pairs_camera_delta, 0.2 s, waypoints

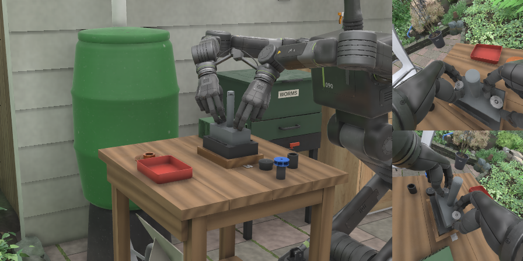R 79 -41 1698, 32 93 17, -22 25 -94, 27, tips 14 26 124, 24 66 125, 6 69 126, -10 43 56, -22 42 51. L 128 -20 1618, -34 89 31, 22 -25 94, 26, tips 15 -26 124, 23 -67 125, 6 -68 126, -10 -43 56, -22 -42 51. Base. Camera 519, 1 -97 -26

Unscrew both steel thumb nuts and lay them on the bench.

R: position x=+0 y=+0 z=+0 rotation rx=-0.1 ry=+17.5 rz=+4.6 grip=+1 thumb thumb_x=+0 thumb_y=+0 thumb_z=+0 index index_x=+0 index_y=+1 index_z=+0 middle middle_x=+0 middle_y=+0 middle_z=+0 ring ring_x=+0 ring_y=-1 ring_z=+2 little little_x=+0 little_y=-1 little_z=+1 | L: position x=+0 y=+0 z=+0 rotation rx=+0.0 ry=+17.5 rz=+4.6 grip=+2 thumb thumb_x=+0 thumb_y=+1 thumb_z=+0 index index_x=+0 index_y=-1 index_z=+0 middle middle_x=+0 middle_y=+0 middle_z=+0 ring ring_x=+0 ring_y=+1 ring_z=+4 little little_x=+0 little_y=+2 little_z=+3 | base forward=+0 left=+0 turn_left=+0.0
